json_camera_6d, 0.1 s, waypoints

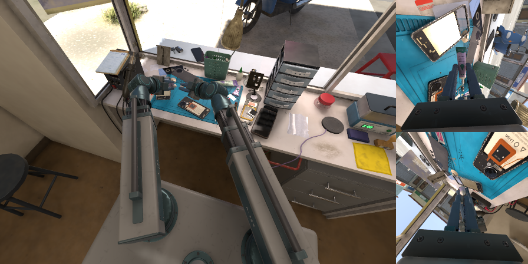R -75 -213 800, -60 -29 75, -39 92 4, 8. L -132 -235 854, 38 -25 89, 11 -95 -31, 20. Camera 672, 0 -53 -84
{"right": {"position": [-0.075, -0.213, 0.800], "rotation": [0.701, 0.270, 0.661, -0.393, 0.918, 0.042], "gripper": 0.008}, "left": {"position": [-0.132, -0.235, 0.854], "rotation": [-0.920, -0.215, 0.329, 0.111, -0.945, -0.307], "gripper": 0.020}}

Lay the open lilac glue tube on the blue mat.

{"right": {"position": [-0.043, -0.214, 0.822], "rotation": [0.635, 0.466, 0.616, -0.462, 0.868, -0.181], "gripper": 0.006}, "left": {"position": [-0.132, -0.232, 0.864], "rotation": [-0.905, -0.384, 0.182, 0.315, -0.894, -0.318], "gripper": 0.012}}
